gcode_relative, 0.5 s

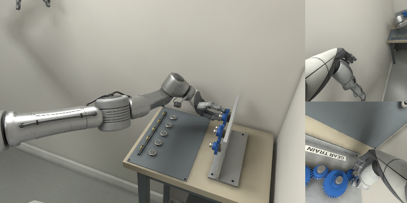R 930 -293 115, 60 -80 0, 32 24 -91, 27, tips 15 28 134, 26 72 135, 7 71 135, -11 47 60. L 396 405 450, 0 0 -100, -100 0 0, 104, tips 9 10 133, 25 -112 135, 6 -113 135, -11 -113 131. Base. Camera 280 -862 758, 40 71 -58, 87 -49 0

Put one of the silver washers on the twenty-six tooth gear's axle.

T1 G91 G1 X-22.7 Y29.8 Z0.1 A0.0 B0.0 C0.0 S46.3
T1 M100 (thumb) -1.1 -7.8 0.0
T1 M100 (index) -1.0 7.9 0.1
T1 M100 (middle) 0.2 9.2 0.0
T1 M100 (ring) 0.0 -3.3 10.5
